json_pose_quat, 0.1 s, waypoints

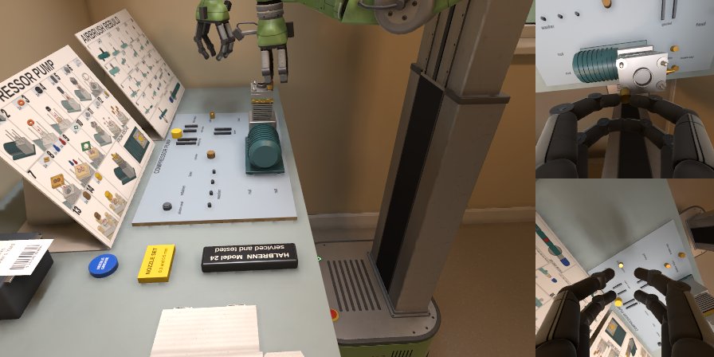R 492 -255 1010, 0 0 -100, -87 49 0, 26, tips 18 -21 147, 18 21 147, -18 21 147, -18 -21 147. L 324 -1 1000, -11 1 -99, -13 -99 0, 10, tips 18 13 130, 18 -13 131, -18 -5 130, -18 6 130. Base. Camera 390 846 1278, -4 -83 -55, -100 5 0
{"right": {"position": [0.492, -0.255, 1.010], "rotation": [0.000, 0.503, -0.864, 0.000], "gripper": 0.026, "thumb": [0.018, -0.021, 0.147], "index": [0.018, 0.021, 0.147], "middle": [-0.018, 0.021, 0.147], "ring": [-0.018, -0.021, 0.147]}, "left": {"position": [0.324, -0.001, 1.000], "rotation": [0.003, -0.996, 0.065, 0.057], "gripper": 0.010, "thumb": [0.018, 0.013, 0.130], "index": [0.018, -0.013, 0.131], "middle": [-0.018, -0.005, 0.130], "ring": [-0.018, 0.006, 0.130]}, "base": [0.000, 0.000, 0.000]}

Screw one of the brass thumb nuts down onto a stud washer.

{"right": {"position": [0.492, -0.255, 1.009], "rotation": [0.001, 0.503, -0.864, 0.002], "thumb": [0.018, -0.021, 0.146], "index": [0.018, 0.022, 0.147], "middle": [-0.018, 0.022, 0.147], "ring": [-0.018, -0.021, 0.146]}, "left": {"position": [0.329, 0.010, 0.999], "rotation": [0.024, -0.911, 0.409, 0.053], "gripper": 0.000, "thumb": [0.018, 0.007, 0.128], "index": [0.018, -0.004, 0.126], "middle": [-0.018, 0.002, 0.126], "ring": [-0.018, -0.001, 0.126]}}
